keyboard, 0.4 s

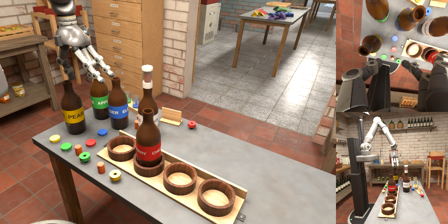R -313 340 804, 6 100 -3, 93 -7 -36, 51, tips 0 -38 176, 30 117 163, 0 36 178, -30 117 163. Camera 612, 2 52 85, 100 -3 0

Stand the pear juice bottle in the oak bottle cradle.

> a61 f7 w42 q9
